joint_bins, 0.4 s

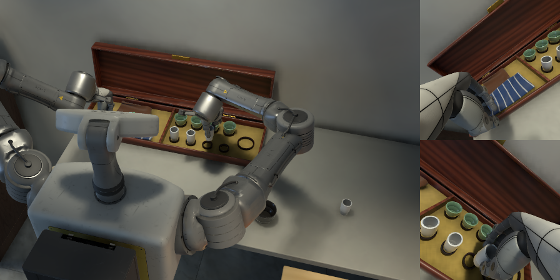R joints 78 39 -81 83 -128 63 -109, 705 -64 98, -1 0 -100, 100 0 -1, 23, tips 15 29 134, 26 68 135, 7 68 135, -11 46 60. L joints 98 74 -123 124 43 -44 95, 611 286 162, -9 0 -100, -100 -1 9, 9, tips 17 -38 135, 24 -63 135, 6 -63 136, -11 -64 132. Torso joints 739. Base. Camera -555 -356 1382, 68 16 -72, 24 -97 2

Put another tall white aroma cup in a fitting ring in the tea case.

123 119 126 117 122 122 129 20 128 128 128 128 128 128 128 128 128 128 128 128 128 128 128 128 128 128 128 22 128 128 128 128 128 128 128 128 128 128 128 128 128 128 128 128
